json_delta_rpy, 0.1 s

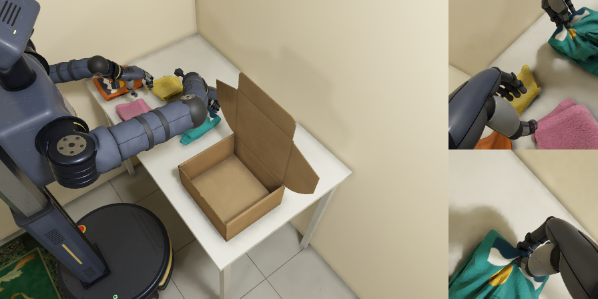R 611 60 827, -13 -2 -99, 98 15 -13, 0, tips 14 39 124, 23 52 126, 4 52 126, -13 47 122, -28 49 109. L 421 256 878, 14 -1 -99, -99 9 -14, 50, tips 15 -14 124, 20 -79 125, 4 -79 125, -13 -80 122, -27 -82 109. Base. Camera 79 -804 1933, 34 48 -81, 81 -58 0

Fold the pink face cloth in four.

{"right": {"position": {"x": 2.2, "y": -0.1, "z": -3.2}}}
